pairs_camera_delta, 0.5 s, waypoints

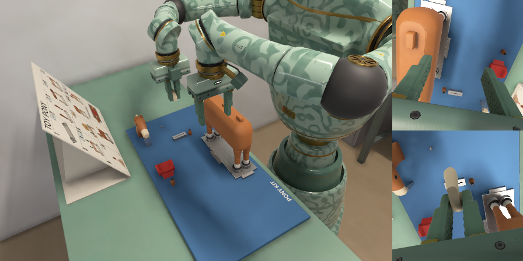R -70 -111 909, 7 76 65, 88 -35 31, 13. L 47 -39 719, 9 76 64, -89 35 -29, 64. Base. Camera 657, -8 -76 -64

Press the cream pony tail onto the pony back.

R: position x=+93 y=-24 z=-77 rotation rx=+0.1 ry=+0.2 rz=-0.3 grip=-13 | L: position x=-41 y=+100 z=-40 rotation rx=-0.1 ry=+0.5 rz=+0.9
